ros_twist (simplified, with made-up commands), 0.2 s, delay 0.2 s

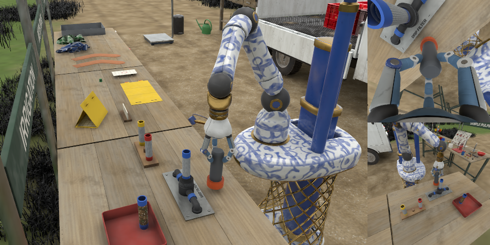R 389 195 142, 0 0 -100, -96 -27 0, 35, tips 0 -22 146, 24 14 146, -24 14 146. Base. Camera 764 1032 743, -26 -85 -46, -95 30 0

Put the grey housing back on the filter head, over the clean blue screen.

twist: {linear: {x: 0.007, y: 0.000, z: 0.261}, angular: {x: 0.00, y: 0.00, z: 0.00}}
gripper: {position: 0.021}
thumb: {thumb_x: 0.000, thumb_y: 0.000, thumb_z: 0.000}
index: {index_x: 0.000, index_y: 0.000, index_z: 0.000}
middle: {middle_x: 0.000, middle_y: 0.000, middle_z: 0.000}
cmd_vel: {linear: {x: 0.000, y: 0.000}, angular: {z: 0.00}}
